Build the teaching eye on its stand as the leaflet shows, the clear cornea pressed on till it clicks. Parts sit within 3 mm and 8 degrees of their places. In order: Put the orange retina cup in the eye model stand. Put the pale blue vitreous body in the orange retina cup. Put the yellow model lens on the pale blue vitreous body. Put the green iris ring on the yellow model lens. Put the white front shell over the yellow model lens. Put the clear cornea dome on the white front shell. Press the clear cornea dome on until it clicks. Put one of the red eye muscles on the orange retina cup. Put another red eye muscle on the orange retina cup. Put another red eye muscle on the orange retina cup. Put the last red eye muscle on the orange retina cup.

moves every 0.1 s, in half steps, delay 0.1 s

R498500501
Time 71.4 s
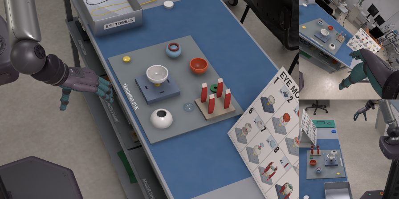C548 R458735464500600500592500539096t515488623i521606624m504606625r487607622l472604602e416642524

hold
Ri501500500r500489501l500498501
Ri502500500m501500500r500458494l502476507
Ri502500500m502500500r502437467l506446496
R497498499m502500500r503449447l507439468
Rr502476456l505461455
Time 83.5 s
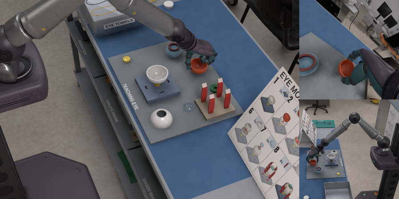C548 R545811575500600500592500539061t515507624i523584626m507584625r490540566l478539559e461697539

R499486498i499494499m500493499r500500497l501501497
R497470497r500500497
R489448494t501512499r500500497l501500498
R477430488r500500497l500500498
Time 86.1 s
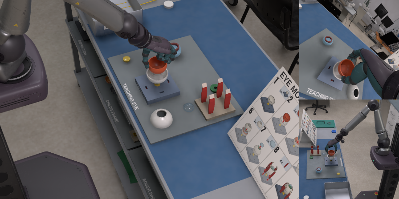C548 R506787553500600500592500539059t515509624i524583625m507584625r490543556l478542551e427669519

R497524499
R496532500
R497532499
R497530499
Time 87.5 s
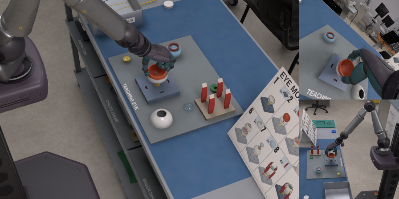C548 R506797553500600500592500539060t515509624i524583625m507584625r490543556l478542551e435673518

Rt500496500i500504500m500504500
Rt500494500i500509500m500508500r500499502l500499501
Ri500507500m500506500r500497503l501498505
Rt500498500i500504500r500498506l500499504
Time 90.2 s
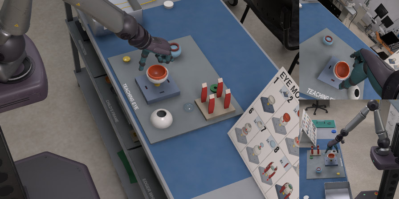C548 R506789553500600500592500539070t515487623i515602625m506543574r490541566l478539559e428670519

R504486514t500516502i500489501
R511478535t500517499i500488500
R523480566t500515497
R533492595t500510491i500491489
R540508614t501511484i501488482
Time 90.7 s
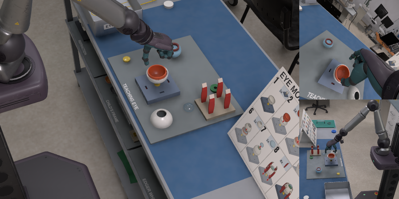C548 R508786558500600500592500539048t515504623i515590625m506543574r490541566l478539559e428669524

R542518619500502500500t501509495i500495497
R540530620t499500499i500500497
R540538618t499501497i500499497
R538550610502500499500t499501497i500496495m500500499
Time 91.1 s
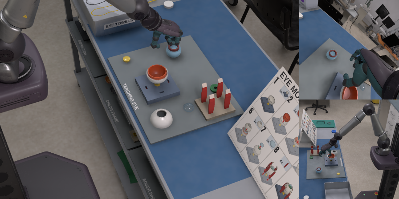C548 R515789578499600500592501538033t516514614i515582617m506543574r490541566l478539559e435673542

R534558596t500501496i500498494m500501500
R523562566t500500501i500500499m500501500
R513558538t500503500i500497499m500500499r500500499l500501499
R505540515t500499501i500500499m500499500r500500501l501500500
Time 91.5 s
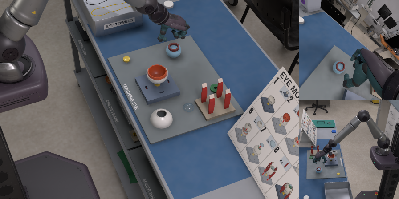C548 R521799595499600500592501538032t515514610i516578609m506544574r490541566l478539559e442682558

Rt500502500i500497499m500499499r500500499l501500499
Rt500504499i500496498m500500497r500500497l501500497
Rt500499499i500501500m500500501r500500501l500500501
Rt501499496i500503499r500500502
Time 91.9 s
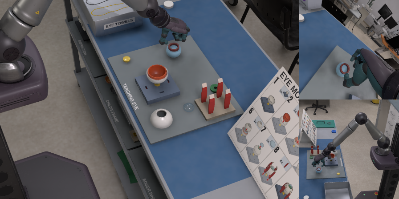C548 R522804597500600500592500538028t515517611i516575608m506543573r490540564l479539558e445685561

Rr500500502l500500502
hold
hold
R498512496
R500524496
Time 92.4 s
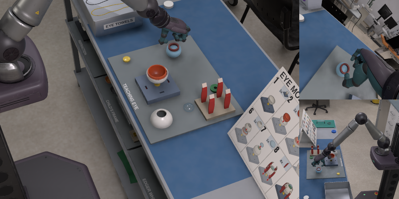C548 R522804597500600500592500538030t516516607i516578607m506543574r490540566l479539560e445685560

R500534496
R501532497
R499528498
R499520498
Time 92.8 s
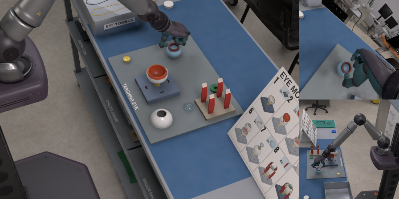C548 R522809597500600500592500538030t516516607i516578607m506543574r490540566l479539560e447688561

R498514496
hold
hold
R497498499
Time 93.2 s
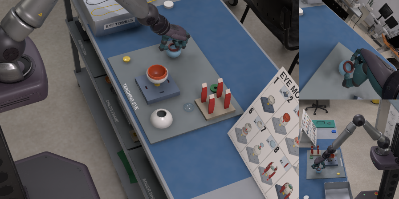C548 R522812597500600500592500538030t516516607i516578607m506543574r490540566l479539560e449690561

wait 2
R499498498
hold
Rt500505499i500495500
hold
Rt500505500i500495500
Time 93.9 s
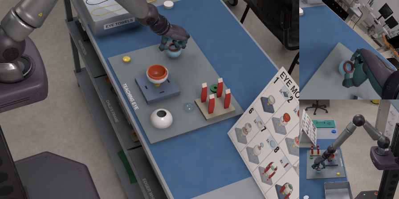C548 R522812597500600500592500538026t516518606i516576607m506543574r490540566l479539560e449690561

Rt501503500i501495500
Rt500499500i500498500
Rt500499500m500500499
Rt499502499i500497499m500500497r500500498l500500498
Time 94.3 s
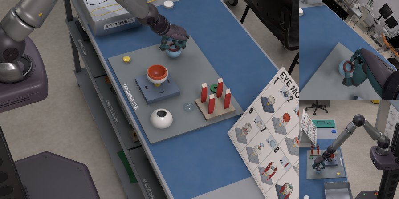C548 R522811597500600500592500538023t517520606i517572608m506543574r490540566l479539560e449689561

Rt500503499r500500497
R499492498t500504499i500496499m500500497r500500497l501500497
R499478498t501504499i501496499m500500497r500500497
R496458491i501495499m500500497r500500497l501501498
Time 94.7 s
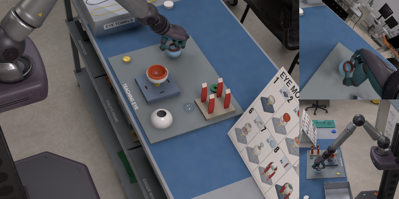C548 R522811597500600500592500538022t516521606i517572608m506543571r490540563l479539557e449689561

R490438478t500505499i501494498m500500497r500500497l500501498
R482424455t500506499m500500497l500500498
R474418433498500501500i501493498m500500497r500501497l500500498
R468418409
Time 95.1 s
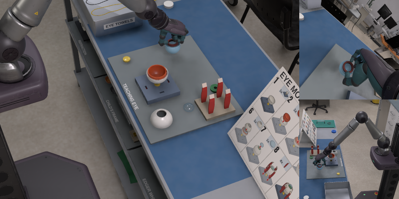C548 R521801593500600500592500538022t517521607i517572608m506543567r490540560l479540554e444683558

R463426396t500507498m500500497r500501498l500501498
R460434386500500500500
R457442383m500501498r499501498l500501498
R457452383
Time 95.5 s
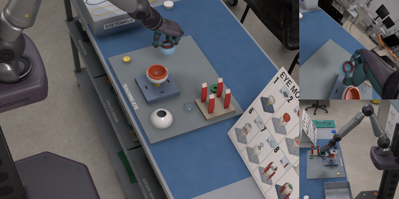C548 R515789575500600500593500538022t517521607i517572608m506544564r490541558l479541552e435673542

R458464385
R462482399
R470504423
R481516454
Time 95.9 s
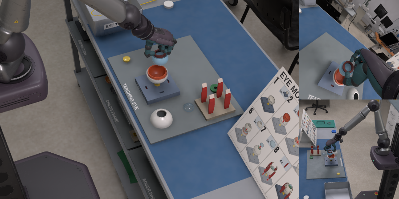C548 R508783557500600500592500538022t516521607i517572608m506544563r490542556l478541551e426668525

R492514477
R496506491
hold
hold
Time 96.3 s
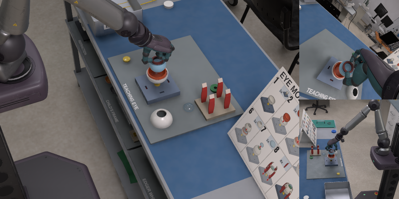C548 R506786553500600500592500538022t516521607i517572608m506544563r490542556l478541551e426669519

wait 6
R499506498511502504500
R499514498518502507500
R501524497518502507500
R499530498512500503500
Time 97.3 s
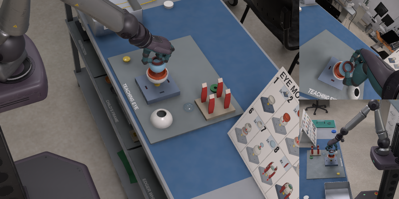C548 R506787553498600504593501537022t516521607i517572608m506544563r490542556l478541551e428670515

R498534501
R498534501
R497530499
R497524499
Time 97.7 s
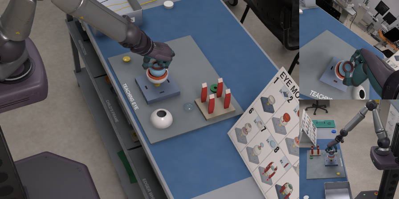C548 R507792553496599509593500537022t516521607i517572608m506544563r490542556l478541551e432674509

R497518499
R497514499
hold
hold
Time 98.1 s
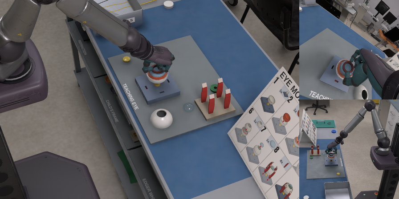C548 R507796553496599510593500537022t516521607i517572608m506544563r490542556l478541551e435677508

hold
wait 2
R498500501
hold
hold
